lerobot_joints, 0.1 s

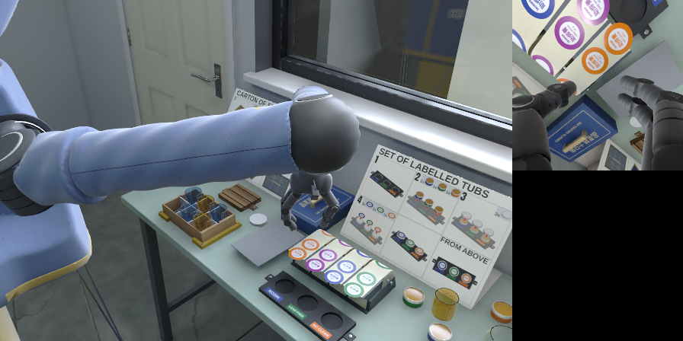R joints 114 48 -122 111 -71 9 6, 715 -318 129, 0 1 -100, -81 58 0, 65, tips 0 -44 177, 15 43 178, -15 43 178. Torso joints 651. Base. Camera 37 -1097 931, 46 71 -53, 84 -55 -1
{"j1.pos": 113.7, "j2.pos": 47.8, "j3.pos": -122.3, "j4.pos": 111.2, "j5.pos": -70.7, "j6.pos": 9.3, "j7.pos": 6.0, "grip.pos": 42, "thumb_x.pos": 0.0, "thumb_y.pos": -44.2, "thumb_z.pos": 176.8, "index_x.pos": 15.2, "index_y.pos": 42.8, "index_z.pos": 177.8, "middle_x.pos": -15.2, "middle_y.pos": 42.8, "middle_z.pos": 177.9, "t1.pos": 651.1, "forward.pos": 0.0, "left.pos": 0.0, "turn_left.pos": 0.0}

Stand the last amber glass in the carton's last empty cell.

{"j1.pos": 114.6, "j2.pos": 49.8, "j3.pos": -124.3, "j4.pos": 107.2, "j5.pos": -71.0, "j6.pos": 9.9, "j7.pos": -0.4, "grip.pos": 42, "thumb_x.pos": 0.0, "thumb_y.pos": -44.5, "thumb_z.pos": 176.8, "index_x.pos": 15.2, "index_y.pos": 42.9, "index_z.pos": 177.9, "middle_x.pos": -15.2, "middle_y.pos": 43.1, "middle_z.pos": 177.9, "t1.pos": 651.9, "forward.pos": 0.1, "left.pos": -0.1, "turn_left.pos": 0.0}
